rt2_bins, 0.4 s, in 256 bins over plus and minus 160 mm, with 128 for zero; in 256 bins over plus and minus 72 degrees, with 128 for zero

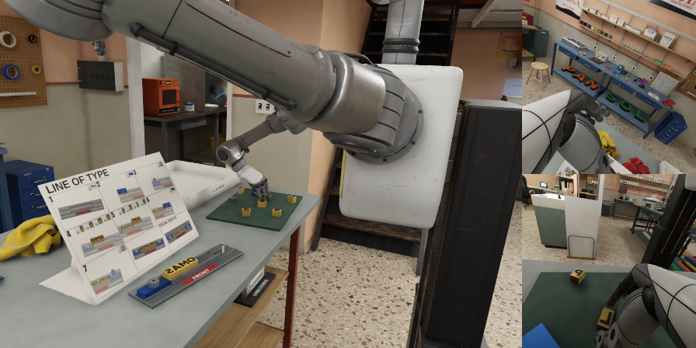R 505 -595 35, -18 -38 -91, -90 43 0, 25, tips 14 22 134, 16 79 136, 7 47 80, -11 43 71. L 582 99 588, 43 -70 -57, -80 -59 11, 104, tips 9 10 133, 25 -112 135, 6 -113 135, -11 -113 131. Base. Camera 59 791 542, 30 -91 -27, -94 -33 4

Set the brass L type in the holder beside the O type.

0 128 128 128 128 128 128 221 129 134 128 128 121 128 128 128 128 128 128 128 128 128 128 128 128 128 0 128 128 128 128 128 128 128 128 128 128 128 128 128 128 128
